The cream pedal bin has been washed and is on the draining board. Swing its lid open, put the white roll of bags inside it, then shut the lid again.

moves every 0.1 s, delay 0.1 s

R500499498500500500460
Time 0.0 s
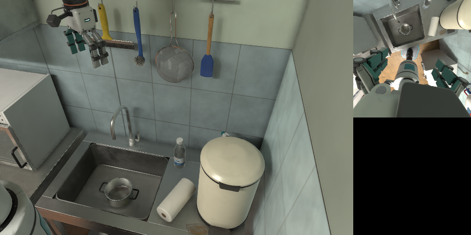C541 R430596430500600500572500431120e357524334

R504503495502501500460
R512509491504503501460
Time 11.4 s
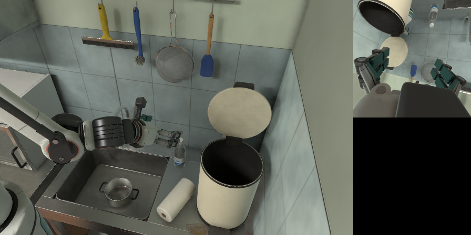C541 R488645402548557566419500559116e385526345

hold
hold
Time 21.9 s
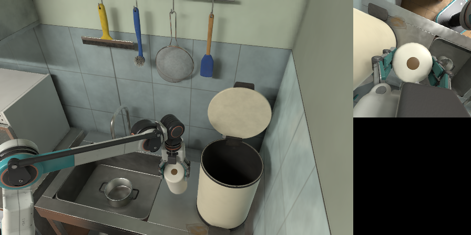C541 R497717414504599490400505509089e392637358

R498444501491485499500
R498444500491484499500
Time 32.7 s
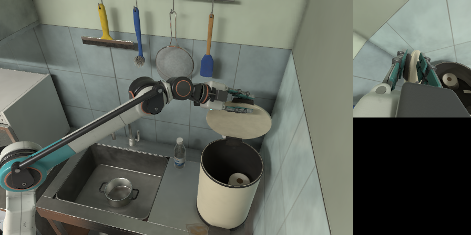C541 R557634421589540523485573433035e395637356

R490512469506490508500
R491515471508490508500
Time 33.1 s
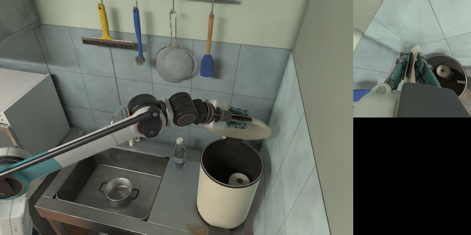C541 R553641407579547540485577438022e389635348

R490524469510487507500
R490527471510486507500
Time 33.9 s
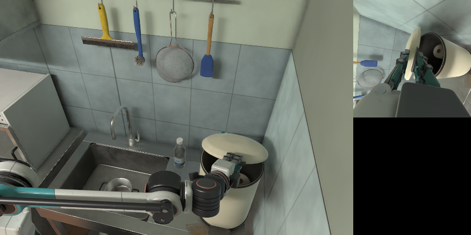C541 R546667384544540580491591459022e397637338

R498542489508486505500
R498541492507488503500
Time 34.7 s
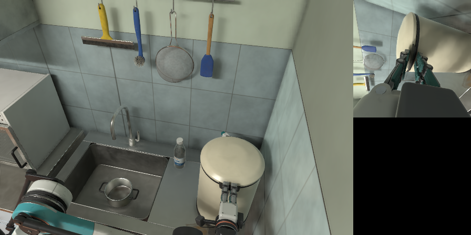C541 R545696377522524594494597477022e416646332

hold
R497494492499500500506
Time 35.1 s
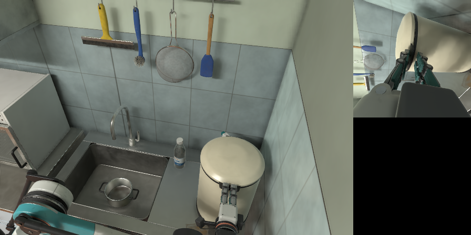C541 R545696376522524594494597476022e416646332

R491475470500500500540
R491472469500500500540
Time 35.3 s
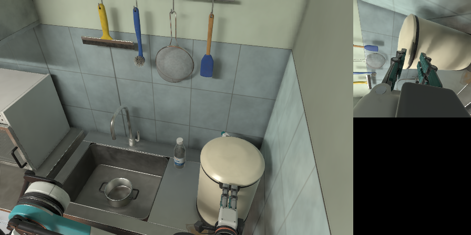C541 R543693370523524594494597477051e414645330

R492472472500500500540
R493478478500499500540
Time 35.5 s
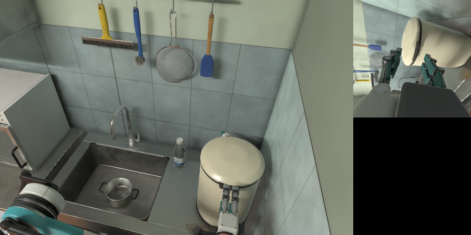C541 R542687363523524594494597476071e412644328

R495485485500499499528
R497492494
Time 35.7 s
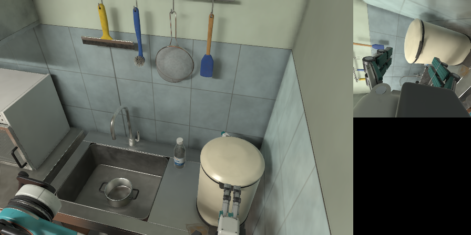C541 R540682358522525594494597476112e411644327

R498497499501500500500
hold
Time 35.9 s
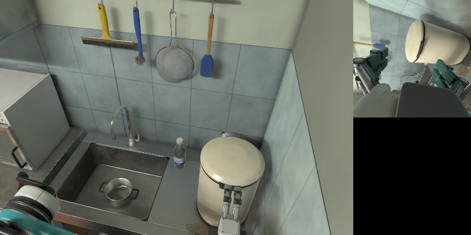C541 R540680356522525594495597476120e410644327

hold
hold
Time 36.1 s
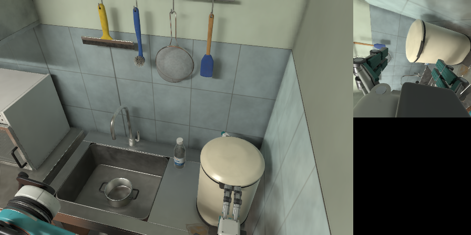C541 R540680356522524595495597477120e411644327

hold
R497498500
R497498501
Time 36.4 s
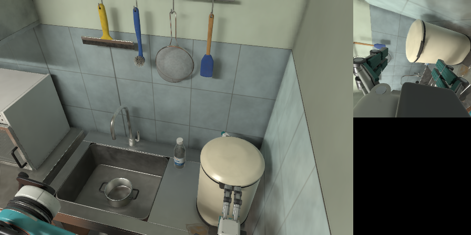C541 R540680356522524595495597477120e411644327

hold
hold
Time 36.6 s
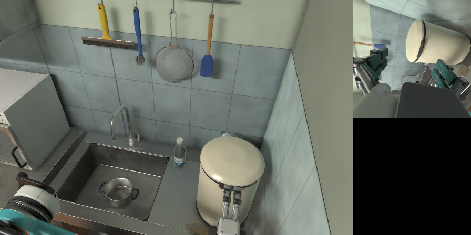C541 R540680356522524595495597477120e410644327

R498498500
hold
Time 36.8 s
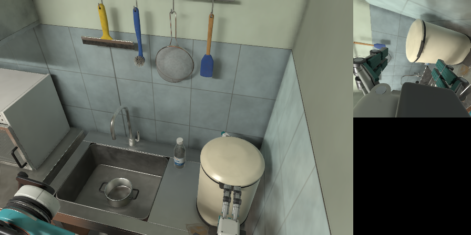C541 R540680356522524595495597477120e410644327

hold
hold
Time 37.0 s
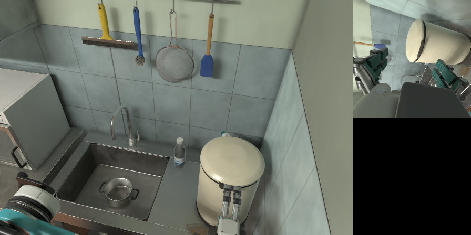C541 R540680356522524595495597477120e410644327

hold
hold
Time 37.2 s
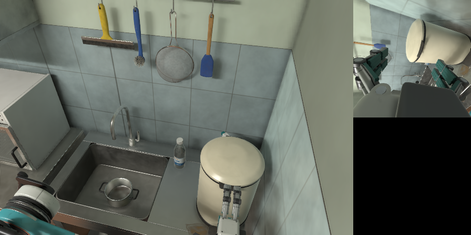C541 R540680356522524595495597477120e410644327

hold
hold
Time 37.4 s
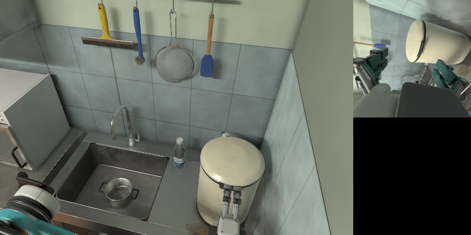C541 R540680356522524595495597477120e410644327

done
